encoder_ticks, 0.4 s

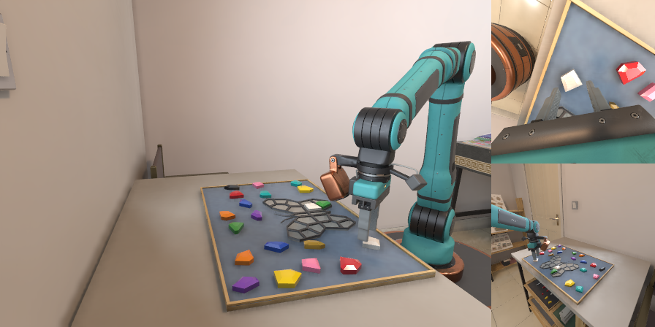R joints -28 8 102 0 70 84, 645 307 45, 0 0 -100, 83 56 0, 50. Camera 1084 787 355, -30 -92 -26, -95 31 0
1732,2140,3214,2047,2839,3005,50

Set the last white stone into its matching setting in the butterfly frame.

1734,2142,3220,2047,2831,3003,50
